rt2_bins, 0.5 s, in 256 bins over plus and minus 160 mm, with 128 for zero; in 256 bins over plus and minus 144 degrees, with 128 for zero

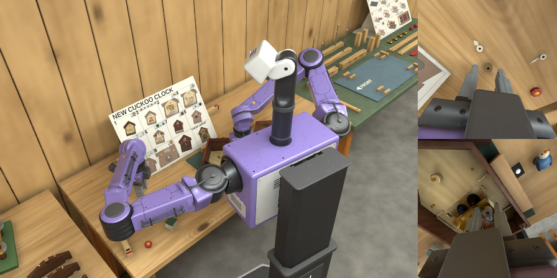R 323 -39 910, 0 0 -100, -28 -96 0, 26. L 387 381 894, 0 0 -100, -79 61 0, 34. Base. Camera -691 637 2031, 68 -35 -64, -50 -87 -5

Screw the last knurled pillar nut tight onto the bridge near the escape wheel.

0 128 128 128 128 128 130 255 128 128 128 128 128 128 162 128 128 128
